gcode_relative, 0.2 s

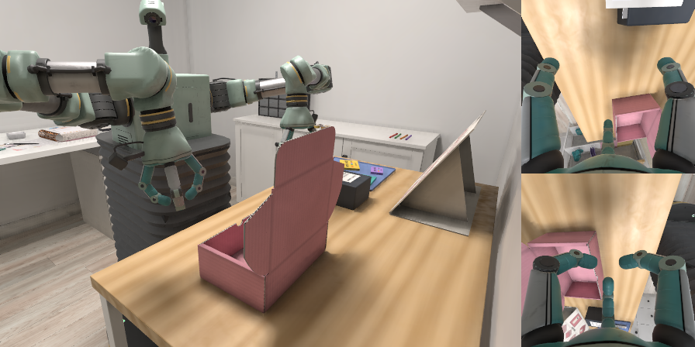R 463 -236 143, 13 9 -99, -87 48 -7, 35, tips 0 -25 133, 22 13 133, -22 13 133. L 452 163 142, 14 -8 -99, 85 52 7, 142, tips 0 82 146, 71 -41 147, -71 -41 147. Base. Camera 941 -528 396, -64 70 -33, 74 68 1

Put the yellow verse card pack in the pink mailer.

T1 G91 G1 X0.0 Y0.0 Z0.0 A0.0 B0.0 C0.0 S34.2
T2 G91 G1 X-4.0 Y22.7 Z-3.2 A-0.4 B0.4 C4.5 S137.6
T2 M100 (thumb) 0.0 -8.4 0.1
T2 M100 (index) -6.9 4.0 -0.1
T2 M100 (middle) 6.4 3.8 0.4
